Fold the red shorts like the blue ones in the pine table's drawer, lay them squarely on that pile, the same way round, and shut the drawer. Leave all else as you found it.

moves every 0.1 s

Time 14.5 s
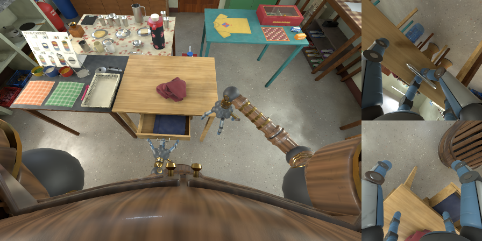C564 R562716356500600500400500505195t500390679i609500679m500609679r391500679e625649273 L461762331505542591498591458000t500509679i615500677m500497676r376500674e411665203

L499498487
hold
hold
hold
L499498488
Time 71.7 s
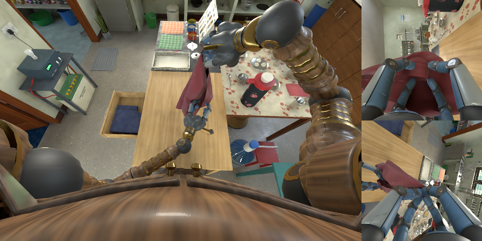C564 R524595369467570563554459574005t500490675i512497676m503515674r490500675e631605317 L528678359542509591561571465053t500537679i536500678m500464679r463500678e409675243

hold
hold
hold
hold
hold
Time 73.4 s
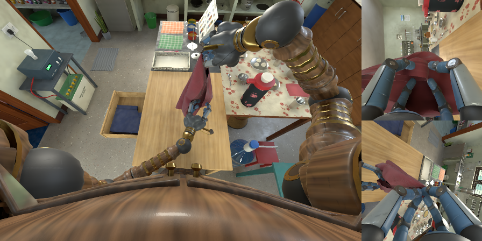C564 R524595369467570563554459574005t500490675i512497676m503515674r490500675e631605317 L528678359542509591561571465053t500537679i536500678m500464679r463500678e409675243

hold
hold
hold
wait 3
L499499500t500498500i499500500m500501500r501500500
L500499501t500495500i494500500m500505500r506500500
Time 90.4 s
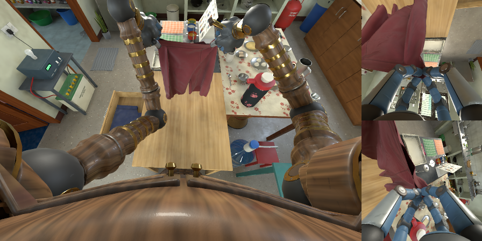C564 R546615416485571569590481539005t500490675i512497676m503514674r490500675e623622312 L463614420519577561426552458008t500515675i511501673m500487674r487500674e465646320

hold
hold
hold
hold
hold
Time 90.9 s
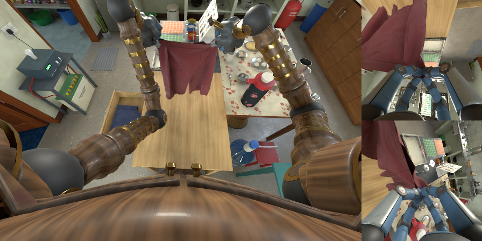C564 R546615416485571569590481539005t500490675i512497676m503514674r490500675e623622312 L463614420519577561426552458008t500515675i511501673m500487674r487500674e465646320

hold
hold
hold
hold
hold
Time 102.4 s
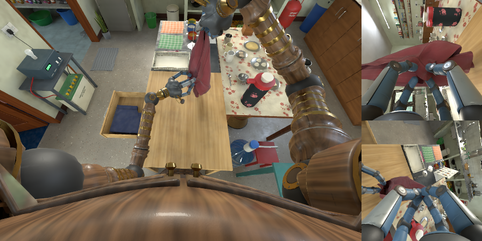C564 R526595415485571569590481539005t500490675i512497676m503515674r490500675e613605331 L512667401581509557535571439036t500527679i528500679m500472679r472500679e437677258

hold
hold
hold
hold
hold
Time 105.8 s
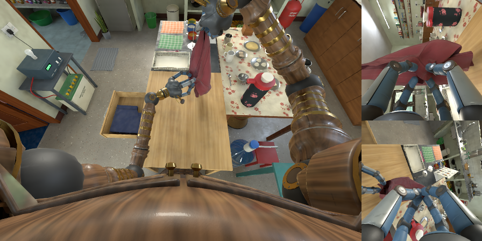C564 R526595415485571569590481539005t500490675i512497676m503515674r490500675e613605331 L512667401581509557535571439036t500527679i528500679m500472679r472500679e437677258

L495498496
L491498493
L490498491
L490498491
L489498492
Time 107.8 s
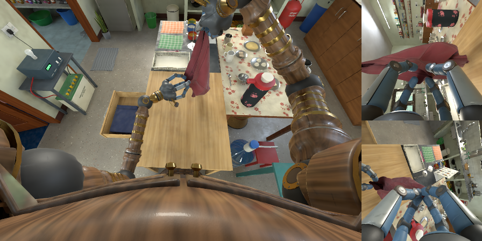C564 R526595415485571569590481539005t500490675i512497676m503515674r490500675e613605331 L504666395581509557535571439036t500527679i528500679m500472679r472500679e427678253

hold
hold
hold
hold
hold
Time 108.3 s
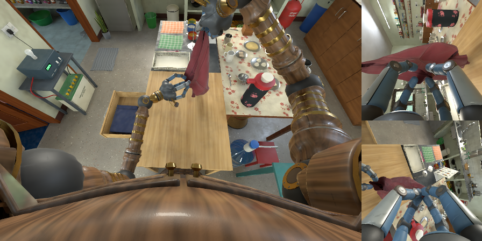C564 R526595415485571569590481539005t500490675i512497676m503515674r490500675e613605331 L504666395581509557535571439036t500527679i528500679m500472679r472500679e427678253

hold
hold
hold
hold
hold
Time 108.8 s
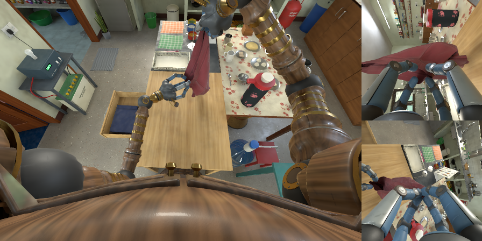C564 R526595415485571569590481539005t500490675i512497676m503515674r490500675e613605331 L504666395581509557535571439036t500527679i528500679m500472679r472500679e427678253

hold
hold
hold
hold
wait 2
Lt500502500i501500500m500499500r498500500
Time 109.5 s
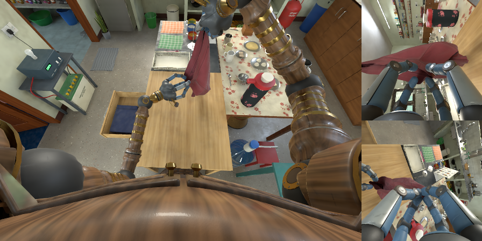C564 R526595415485571569590481539005t500490675i512497676m503515674r490500675e613605331 L504666395581509557535571439036t500528679i528500679m500472679r472500679e427678253

Lt500508500i507500500m500493500r493500500
Lt500513500i512500500m500487500r487500500
Lt500514500i515500500m500485500r485500500
Lt500510500
hold
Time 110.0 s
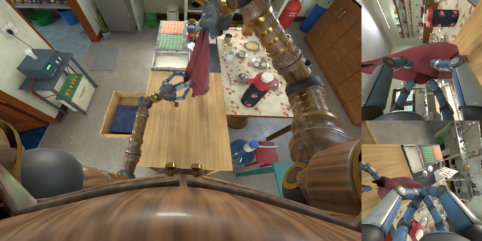C564 R526595415485571569590481539005t500490675i512497676m503515674r490500675e613605331 L504666395581509557535571439066t500543679i542500679m500458679r457500679e427678253

hold
hold
hold
hold
hold
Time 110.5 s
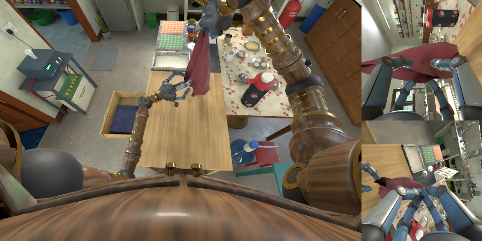C564 R526595415485571569590481539005t500490675i512497676m503515674r490500675e613605331 L504666395581509557535571439070t500545679i545500679m500456679r455500679e427678253

hold
hold
hold
hold
hold
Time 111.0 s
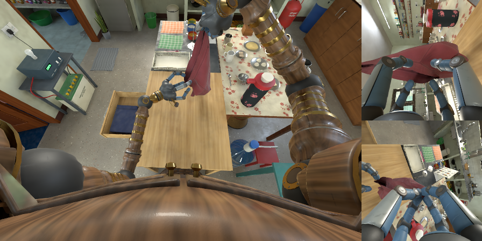C564 R526595415485571569590481539005t500490675i512497676m503515674r490500675e613605331 L504666395581509557535571439070t500545679i545500679m500456679r455500679e427678253

hold
hold
hold
hold
hold
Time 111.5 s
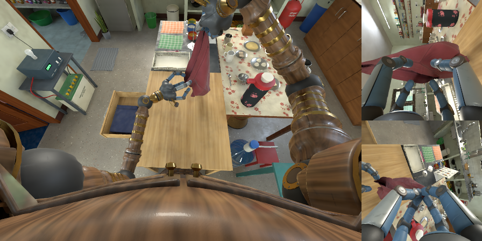C564 R526595415485571569590481539005t500490675i512497676m503515674r490500675e613605331 L504666395581509557535571439070t500545679i545500679m500456679r455500679e427678253

hold
hold
hold
hold
hold
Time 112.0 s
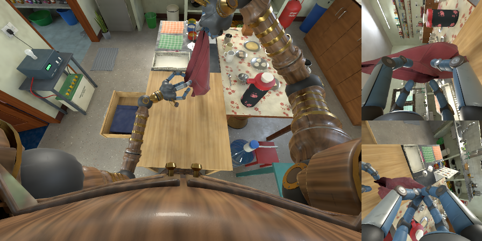C564 R526595415485571569590481539005t500490675i512497676m503515674r490500675e613605331 L504666395581509557535571439070t500545679i545500679m500456679r455500679e427678253

hold
hold
hold
hold
L497494500499503502500t500495500i495500500m500505500r505500500
L495490501498507504500t500489500i489500500m500510500r511500500
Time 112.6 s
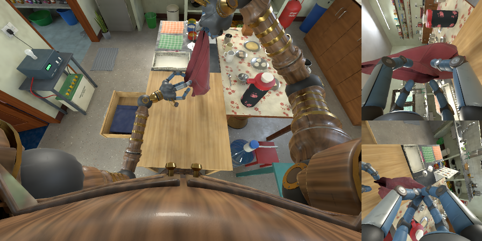C564 R526595415485571569590481539005t500490675i512497676m503515674r490500675e613605331 L504666394582509557535571438069t500545679i544500679m500456679r455500679e429678254

L495489501497509505500t500488500i488500500m500512500r512500500
L496490501497509505500t500488500i488500500m500512500r513500500
L497492502497509505500t500497499i495500498m500504498r505500498
L497493502497508505500t500491496i486500494m500513494r514500494e539493531
L498495502498507505500t500498500i497500500m500503500r503500500
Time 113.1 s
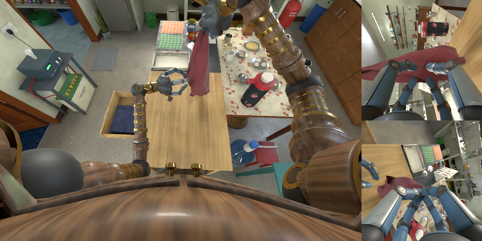C564 R526595415485571569590481539005t500490675i512497676m503515674r490500675e613605331 L502661395589519542518570431041t500530678i530500678m500470678r470500678e446676266

L500497502498506504500t500494498i492500497m500508497r508500497
L502498503499504502500t500490495i486500493m500514493r515500493
L506499503t500502501i503500502m500496502r497500502
L508500504t500499500i498500500m500502500r502500500
L509500504t500507504i510500506m500490506r489500506
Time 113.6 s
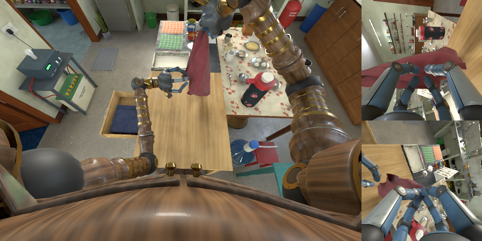C564 R526594415485571569590481539005t500490675i512497676m503515674r490500675e613604331 L504661397591524535510569428027t500524676i521500676m500477676r479500676e454674273

L509501503i506500503
L509501502m500495503
L508501502
L508501503r499500500
L508501503
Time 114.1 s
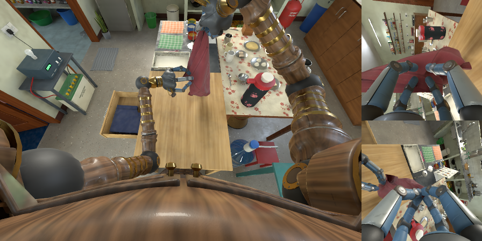C564 R526594415485571569590481539005t500490675i512497676m503515674r490500675e613604331 L509662400591524535510569428035t500528678i527500679m500473679r473500679e456673275

L507501502
L507502501
L507502501
L504501500
hold
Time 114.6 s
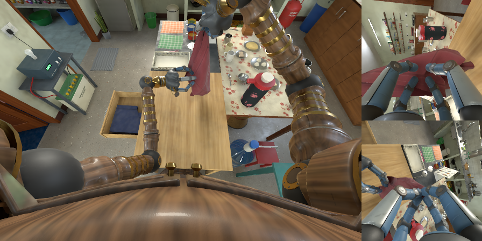C564 R526594415485571569590481539005t500490675i512497676m503515674r490500675e613604331 L514663401590524535510569428035t500528678i527500679m500473679r472500679e458672275

hold
hold
hold
hold
hold
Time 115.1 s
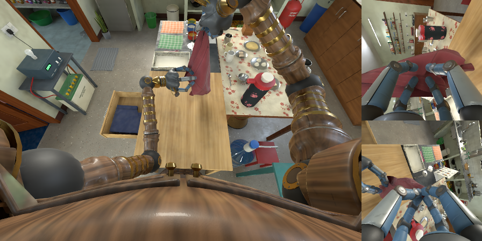C564 R526594415485571569590481539005t500490675i512497676m503515674r490500675e613604331 L514663401590524535510569428035t500528678i527500679m500473679r472500679e457672275

hold
hold
hold
hold
hold
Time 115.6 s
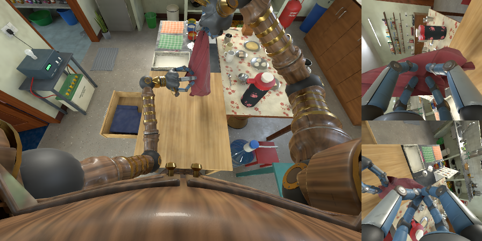C564 R526594415485571569590481539005t500490675i512497676m503515674r490500675e613604331 L514663401590524535510569428035t500528678i527500679m500473679r472500679e457672275

hold
hold
hold
hold
hold
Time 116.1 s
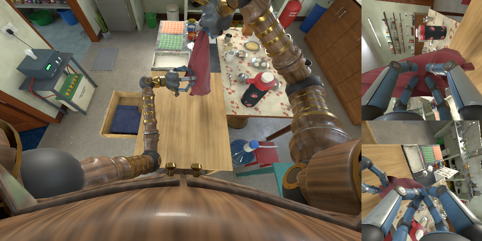C564 R526594415485571569590481539005t500490675i512497676m503515674r490500675e613604331 L514663401590524535510569428035t500528678i527500679m500473679r472500679e457672275

hold
hold
hold
hold
hold
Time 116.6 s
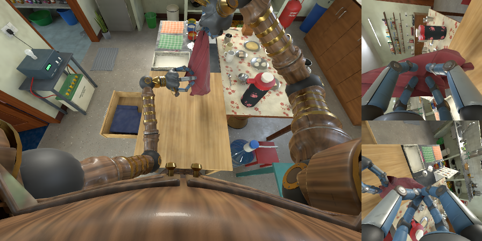C564 R526594415485571569590481539005t500490675i512497676m503515674r490500675e613604331 L514663401590524535510569428035t500528678i527500679m500473679r472500679e457672275

hold
hold
hold
hold
hold
hold
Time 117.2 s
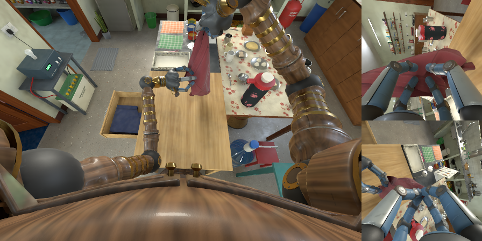C564 R526594415485571569590481539005t500490675i512497676m503515674r490500675e613604331 L514663401590524535510569428035t500528678i527500679m500473679r472500679e457672275

hold
hold
hold
hold
hold
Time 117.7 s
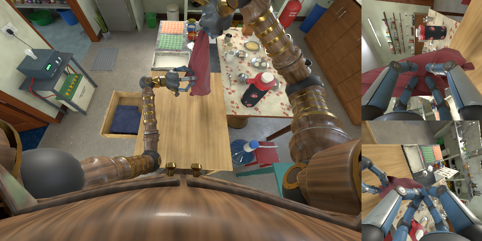C564 R526594415485571569590481539005t500490675i512497676m503515674r490500675e613604331 L514663401590524535510569428035t500528678i527500679m500473679r472500679e457672275

hold
hold
L494498494t500502500i503500500m500498500r498500500
L490497490
L488497489
L487496490500500500500
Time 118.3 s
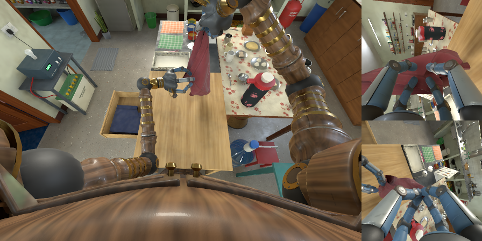C564 R526594415485571569590481539005t500490675i512497676m503515674r490500675e613605331 L510662398590524536510569428039t500530678i530500679m500471679r471500679e454674273

L486496492
L487497493
L487497495500502500500
L485497496500504500500
L485496499500506500500e514492520
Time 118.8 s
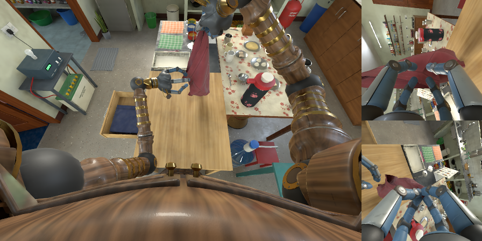C564 R526594415485571569590481539005t500490675i512497676m503515674r490500675e613605331 L503661395591525533508569428039t500530679i530500679m500471679r471500679e452674273

L485496501500508500500e517490527
L485496503500508500500e515488530
L483496505500508500500
L483495506500508500500
L483496506500507500500
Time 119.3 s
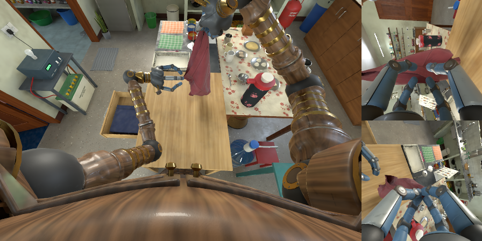C564 R526595415485571569590481539005t500490675i512497676m503515674r490500675e613605330 L494659398595524518497569428039t500530679i530500679m500471679r471500679e458668287

L489497503500504500500
hold
hold
hold
hold
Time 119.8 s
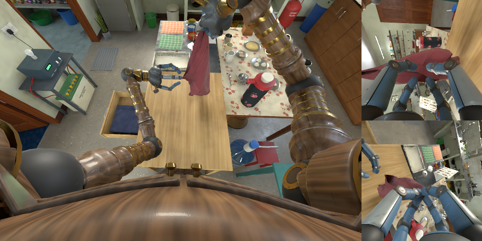C564 R526595415485571569590481539005t500490675i512497676m503515674r490500675e613605330 L492658398596524516495569428039t500530679i530500679m500471679r471500679e459667291

hold
hold
hold
L499499499
hold
hold
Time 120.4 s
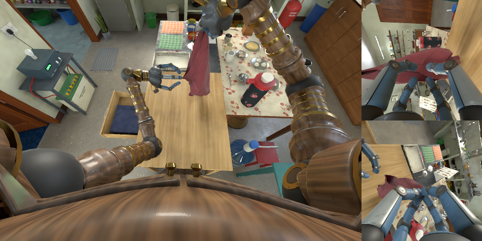C564 R526595415485571569590481539005t500490675i512497676m503515674r490500675e613605330 L492659399596524516495569428039t500530679i530500679m500471679r471500679e459667291

hold
hold
hold
hold
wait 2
L498498506504503502500t500499500i498500499m500502499r503500499e498495514
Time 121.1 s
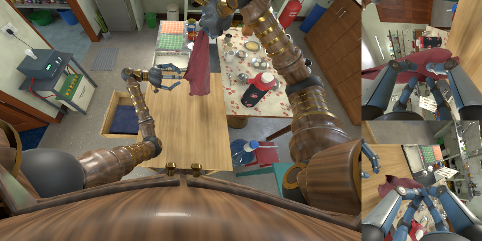C564 R526595415485571569590481539005t500490675i512497676m503515674r490500675e613605330 L492659399596524516495569428039t500530679i530500679m500471679r471500679e459667291

L496497513509505503500t500495498i492500497m500508497r509500497e494492522
L495497515510505503500t500498499i497500499m500503499r503500499e494490523
L497497513510505503500t500495498i492500497m500508497r508500497e493491519
L499497510510505503500t500502502i504500502m500496502r495500502e491493516
L500498507510504503500e493495513
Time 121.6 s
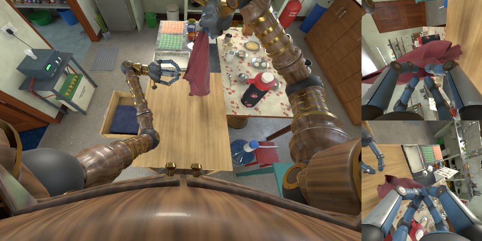C564 R526595415485571569590481539005t500490675i512497676m503515674r490500675e613605330 L491658406596527511484580442029t500526677i524500676m500477676r477500677e455663300

L502499505507502502500
L504499504503501501500
L507500504
L509501504
L510502503
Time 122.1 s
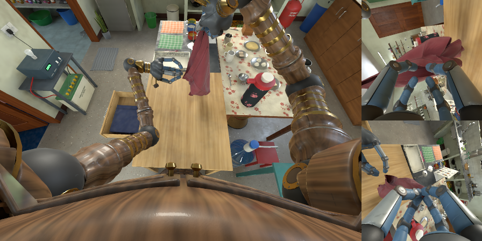C564 R526594415485571569590481539005t500490675i512497676m503515674r490500675e613604330 L494658409595528510481583448037t500528679i529500679m500472679r471500679e455661303

L510502502
L510501501
L510501501
L510501500
L509501499
